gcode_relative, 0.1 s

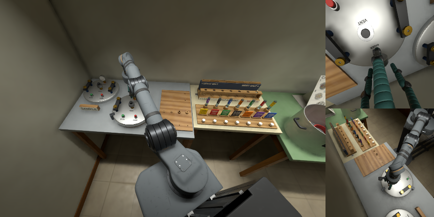R 766 -6 122, 10 0 -99, 22 97 2, 75. Base. Head -28 51. Camera 7 134 829, 55 -30 -78, -47 -88 0

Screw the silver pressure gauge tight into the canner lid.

G91 G1 X-0.2 Y0.5 Z0.0 A-0.2 B-0.4 C2.0 S75.0
